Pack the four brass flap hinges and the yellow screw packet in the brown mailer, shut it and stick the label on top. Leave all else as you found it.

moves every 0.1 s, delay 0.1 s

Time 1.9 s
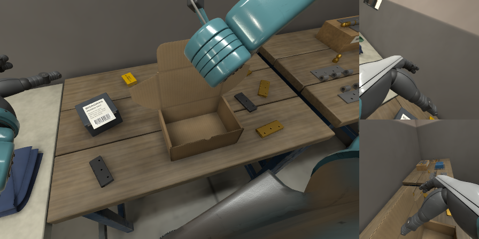C553 R531563347479563575596500527096t515488623i521606624m504606625e574501321 L427557323524521595596510473096t515512623i521394624m504394625e415599222 E470553

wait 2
R502502499498502502500
R504506498495505505500e505497497
R507510497493508509500e508494494
R509512495490512513500e512493492
R509515491487517517500e517494492
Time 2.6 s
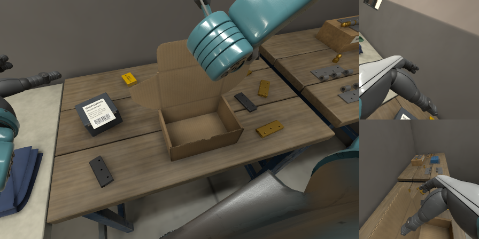C553 R533566346479566572598511519096t515488623i521606624m504606625e576499320 L427557323524521595596510473096t515512623i521394624m504394625e415599222 E470553

R507517487484521522500e519494489
R503517482482525527500e521494486
R496515478481529531500e523494485
R487511475480533535500e524495484
R476503475478538539500e525497484
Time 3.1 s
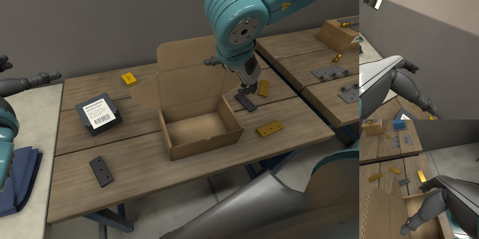C553 R534575337474575560579552468096t515488623i521606624m504606625e586496314 L427557323524520595596510473096t515512623i521394624m504394625e415599222 E470553

R465492478476542543500e526499483
R456480483475544546500e527501482
R451466492474546547500e525504483
R451451505473548548500e524506484
R456439518472548548500e523508485
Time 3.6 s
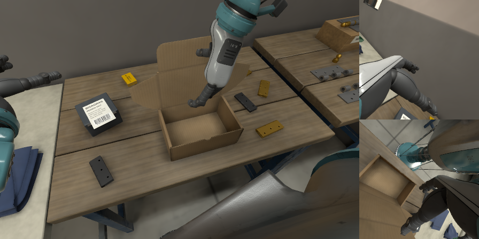C553 R513565328459573555479551416096t515488623i521606624m504606625e598496305 L427557323524520595596510473096t515512623i521394624m504394625e415599222 E470553

R466430530471547548500e522510486
R479425539471545548500e521512487
R494426547471542547500e520513488
R509431550472539545500
R521439551473536541500
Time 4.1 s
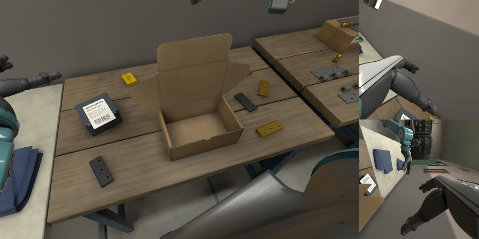C553 R501528347447562558415462463096t515488623i521606624m504606625e609500298 L427557323524520595596510473096t515512623i521394624m504394625e415599222 E470553

R528449548475531538500
R532460543478527534500
R533471536481523528500
R530479528484518523500
R524486521488514518500e505508499
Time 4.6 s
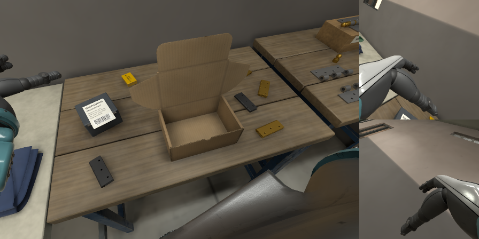C553 R516505369443553562452416527096t515488623i521606624m504606625e615505293 L427557323524520595596510473096t515512623i521394624m504394625e415599222 E470553

R517492515492510512500e504507500
R509496508496505506500
R503499502499502502500
R500500500
hold
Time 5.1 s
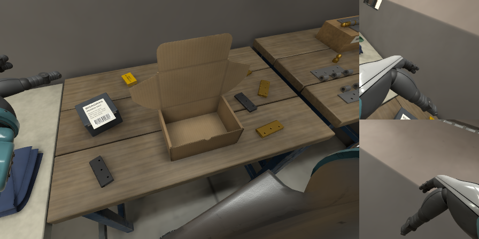C553 R522502375442550564470414540096t515488623i521606624m504606625e616507293 L427557323524521595596510473096t515512623i521394624m504394625e415599222 E470553

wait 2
Ri499500500m500490500
Ri497500500m500466493
Ri495500500m501445471
Ri495500500m502451457
Rm502473461
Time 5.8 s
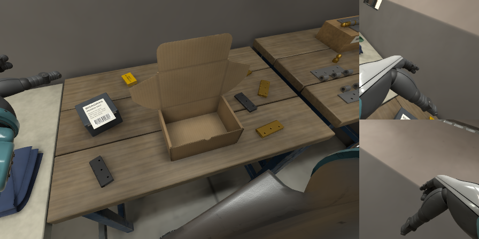C553 R522502375442550564469414540079t515488623i517605624m504560608e616508293 L427557323524520595596510473096t515512623i521394624m504394625e415599222 E470553

hold
Rm500498493
Rm500499495
hold
L498499499497500503500
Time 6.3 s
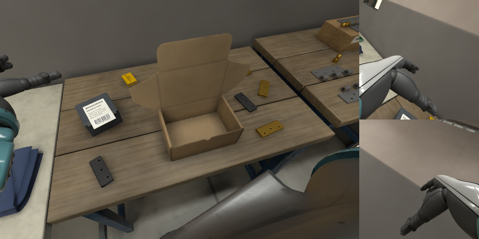C553 R522502375442550564469414540072t515488623i515605624m506544576e616508293 L427557323524520595596510473096t515512623i521394624m504394625e415599222 E470553

L496499498494501506500
L493498498491501509500
L491498497489501510500
L490497497487501512500
L489497497486501512500
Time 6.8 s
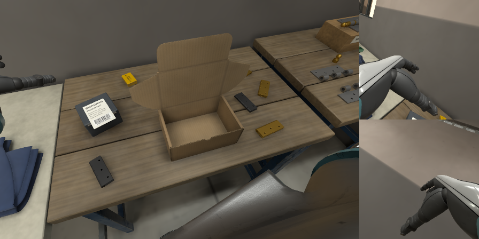C553 R522502375442550564469414540072t515488623i515605624m506543575e616508293 L424557321522537591594519470096t515512623i521394624m504394625e410595224 E470553

L488497496486501512500e479478508
L487497496486501513500
L487497496486501513500
L487498495486502512500
L486498494486502512500
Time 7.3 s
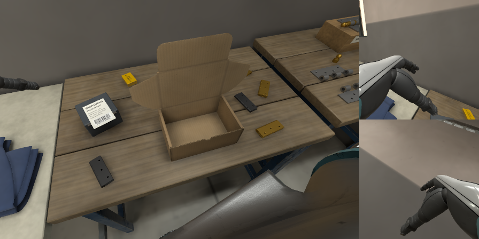C553 R522502375442550564469414540072t515488623i515605624m506543575e616507293 L417556319512562578587531462096t515512623i521394624m504394625e400584228 E470553

L484498494486501512500
L483498493486501512500
L482498491486501512500
L479498489486502512500e484479494
L477499487486502512500e483479489
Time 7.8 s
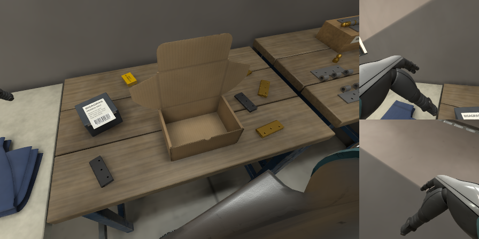C553 R522502375442550564469414540072t515488623i515605624m506543575e616507293 L408556314498580559578539451096t515512623i521394624m504394625e393575229 E470553

L473500482487502512500
L469501477487503512500
L465503474488504512500
L465504475490505511500
L473505481492505509500
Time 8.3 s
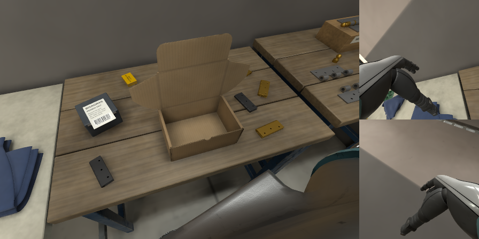C553 R522502375442550564469414540072t515488623i515605624m506543575e616508293 L391557303482590541566542438096t515512623i521394624m504394625e384566218 E470553

L482504488494503506500
L491502495497502503500
hold
hold
hold
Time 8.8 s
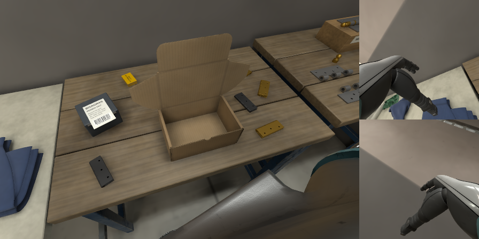C553 R522502375442550564469414540072t515488623i515605624m506543575e616508293 L384559298477591535560542432096t515512623i521394624m504394625e381563209 E470553

B500499500
B500493502
B499483505
B499473508
B499463510
B499455512
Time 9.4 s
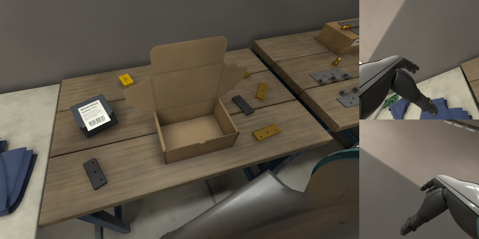C553 R522502375442550564469414540072t515488623i515605624m506543575e615508292 L384559298477591536560542432096t515512623i521394624m504394625e379563208 E470553

L501500500 B499448514
B499443516
B498438517
B498435518
B499433518
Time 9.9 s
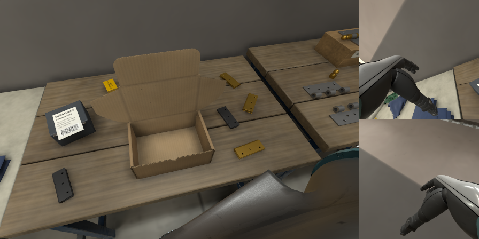C553 R522502375442550564469414540072t515488623i515605624m506543575e614508291 L384559298477591535560542432096t515512623i521394624m504394625e378563208 E470553

B499433518
B499435518
B499437518
B499441517
B498447515
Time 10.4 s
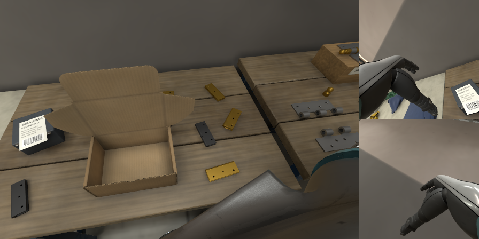C553 R522502375442550564469414540072t515488623i515605624m506543575e614508291 L384559298477591535560542432096t515512623i521394624m504394625e378563208 E470553

B498454512
B499461510
B499470508
B500480506
B500490503
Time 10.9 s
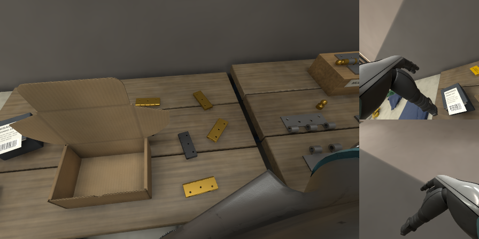C553 R522503375442550564469414540072t515488623i515605624m506543575e615508292 L384559298476591535560542432096t515512623i521394624m504394625e380563208 E470553

hold
hold
hold
hold
hold
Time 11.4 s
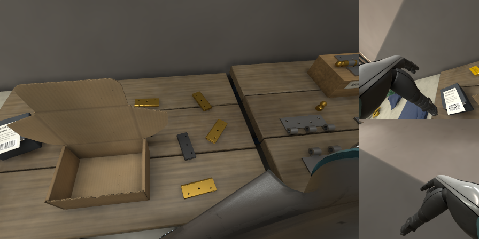C553 R522502375442550564469414540072t515488623i515605624m506543575e616508293 L384559298477591535560542432096t515512623i521394624m504394625e381563209 E470553

hold
hold
R502510498501498497500t500505502i500489502
R505522496502495494500t500511501i500484500
R508535493502491491500t500511501i500484497
R510543491503490488500t500511500i500488490
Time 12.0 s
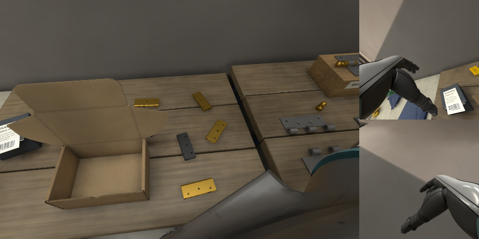C553 R523507374442552563465414538062t515493624i515595625m506543575e618510293 L384559298477591535560542432096t515512623i521394624m504394625e381563208 E470553

R511548490503489487500t500510495i500495492
R511550490503489486500t500511488i500497492
R511552491502489486500t500510488i500499498
R512553492502489486500t501511499i501491497m500500498
R512553493502489486500t500498501i500498497m500500499
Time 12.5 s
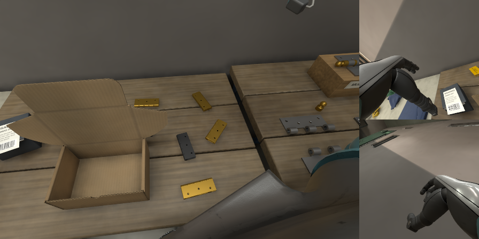C553 R528531369444562555440424524037t516511615i515583614m506543575e623521289 L384559298477591535560542432096t515512623i521394624m504394625e381563208 E470553

R511553495501489486500t500500496i500499498
R509553496501489486500t500509494i501494501m500500499
R508554498501490485500t499499497i500501499m500500501
R507553500501489485500t499502500i500497498m501500500
R505553502500489485500t500507500i501492496m500500498
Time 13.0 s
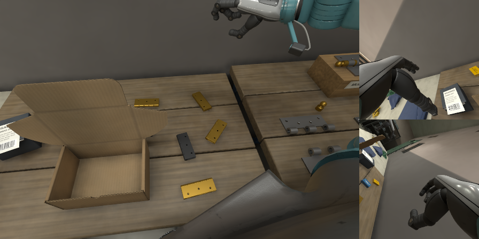C553 R534559366450573547420441507026t516518612i516576613m506543573e623526291 L384559298477591535560542432096t515512623i521394624m504394625e381563208 E470553

R503552504500489485500t500499499i500502500m500500501
R501552505500489485500t500496497i499506500m500500501
R498551506500489485500
R496550507500489485500e484545519
R494549508499489485500e478542521
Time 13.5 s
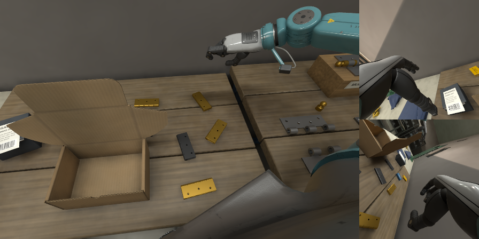C553 R535587367463585538407464489031t515515610i515579611m506543574e619540301 L384559298477591535560542432096t515512623i521394624m504394625e381563209 E470553

R491547508499488485500t500499500e473536523
R489547507498488485500e470534521
R488545507498488486500
R489542506497488487500
R491538505497489488500
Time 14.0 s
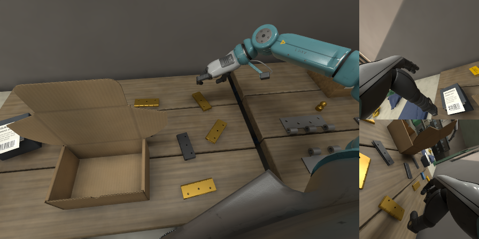C553 R531613371478593529406488469033t515513609i515580611m506543574e605559312 L384559298477591535560542432096t515512623i521394624m504394625e381563208 E470553

R493529503497491490500
R496520502498493493500
R498509501
R500503501
R500500501500500499500
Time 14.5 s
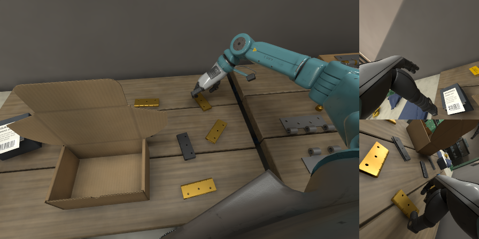C553 R528626372489597522410499456033t515513609i515580611m506543574e592566318 L384559298477591535560542432096t515512623i521394624m504394625e381563208 E470553

R500500500
hold
R501505500500501500500
R500514502
R499520502500501500500
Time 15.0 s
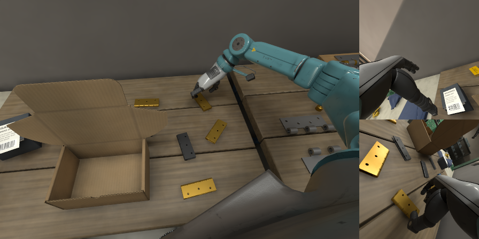C553 R528627372490597522410500456033t515513609i515580611m506543574e591566318 L384559298477591535560542432096t515512623i521394624m504394625e381563208 E470553

R498521502
R499519502
R499518502
R499513501
R499507500
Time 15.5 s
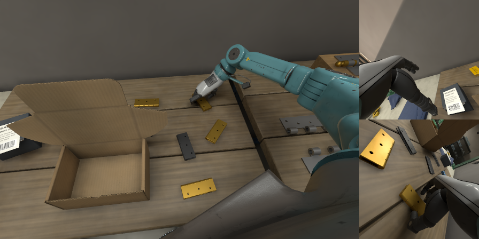C553 R528637374490597522410500457033t515513609i515580611m506543574e587571318 L384559298477591535560542432096t515512623i521394624m504394625e381563208 E470553

hold
R501501500500501500500
hold
hold
Rt501502498i501497498
Rt501508497i501492498
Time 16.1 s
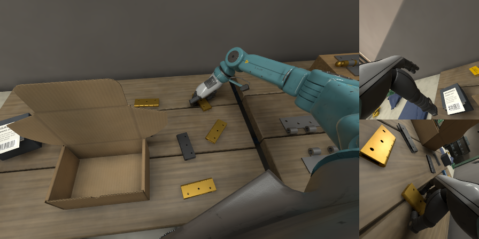C553 R528639374489597522410500457033t515513609i515580610m506543574e586571318 L384559298477591535560542432096t515512623i521394624m504394625e381563209 E470553

Rt502512497i502488498
Rt501511498i501490499
Rt501500500i500497500
Rt500502499i501495498m500500499
Rt500508497i502490495m500500497
